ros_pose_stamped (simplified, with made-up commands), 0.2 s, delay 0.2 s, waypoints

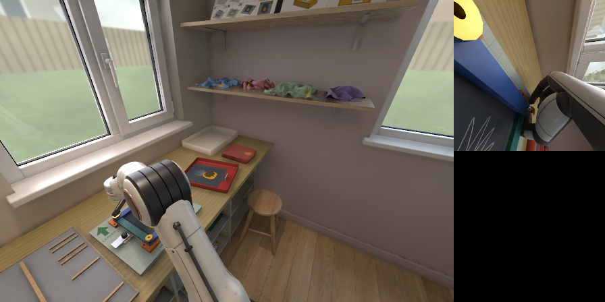R 778 -114 823, 1 -70 -71, 100 2 -1, 13, tips 24 41 155, 25 89 157, 9 62 96, -14 58 85, -31 57 78. Base. Camera 9 95 1452, 64 -59 -49, -68 -73 0
pose: {position: {x: 0.7776, y: -0.1145, z: 0.8233}, orientation: {x: 0.646, y: 0.663, z: -0.266, w: 0.269}}
gripper: {position: 0.0132}
thumb: {thumb_x: 0.0243, thumb_y: 0.0414, thumb_z: 0.1545}
index: {index_x: 0.0246, index_y: 0.0892, index_z: 0.1569}
middle: {middle_x: 0.0093, middle_y: 0.0624, middle_z: 0.0961}
ring: {ring_x: -0.0138, ring_y: 0.0585, ring_z: 0.0853}
little: {little_x: -0.0312, little_y: 0.0567, little_z: 0.0778}
base: {forward: 0.0000, left: 0.0000, turn_left: 0.000}

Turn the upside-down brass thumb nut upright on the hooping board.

pose: {position: {x: 0.7778, y: -0.1149, z: 0.8237}, orientation: {x: 0.676, y: 0.693, z: -0.176, w: 0.180}}
gripper: {position: 0.0191}
thumb: {thumb_x: 0.0245, thumb_y: 0.0384, thumb_z: 0.1547}
index: {index_x: 0.0242, index_y: 0.0937, index_z: 0.1560}
middle: {middle_x: 0.0083, middle_y: 0.0615, middle_z: 0.1045}
ring: {ring_x: -0.0137, ring_y: 0.0585, ring_z: 0.0905}
little: {little_x: -0.0312, little_y: 0.0567, little_z: 0.0818}
base: {forward: 0.0004, left: -0.0005, turn_left: 0.000}
